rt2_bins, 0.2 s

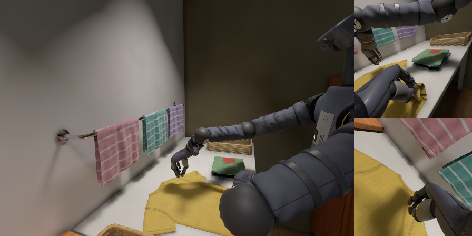R 637 -9 77, 2 -12 -99, 98 21 0, 1, tips 15 38 123, 22 55 126, 4 54 125, -12 55 122, -28 56 109. L 347 -54 48, 3 -52 -86, -86 42 -29, 0, tips 16 -44 122, 18 -58 126, 4 -56 125, -12 -51 121, -28 -53 109. Base. Camera 313 712 492, 41 -89 -18, -91 -41 -3

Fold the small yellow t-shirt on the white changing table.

0 129 115 130 134 131 149 231 128 127 128 127 129 127 128 130 128 128 130 128 128 130 128 128 122 127 140 129 128 255 128 128 128 128 128 128 128 128 128 128 128 128 128 128 128 128 128 128
